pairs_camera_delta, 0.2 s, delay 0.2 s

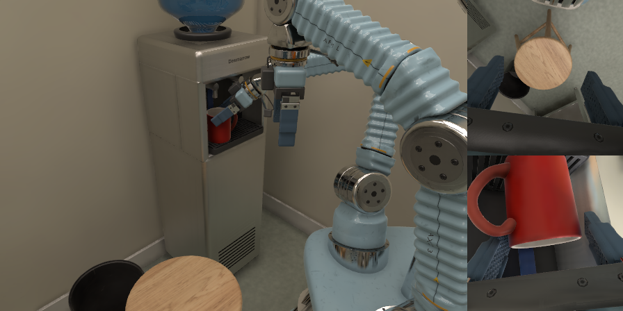R -44 -130 1070, -75 51 43, -15 49 -86, 89. L 95 -54 646, 0 87 50, -1 50 -87, 94. Camera 1187, 0 -87 -50

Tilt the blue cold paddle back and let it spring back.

R: position x=+29 y=-22 z=-18 rotation rx=+0.6 ry=-2.4 rz=+3.7 | L: position x=+0 y=+0 z=+0 rotation rx=+0.1 ry=+0.0 rz=+0.1
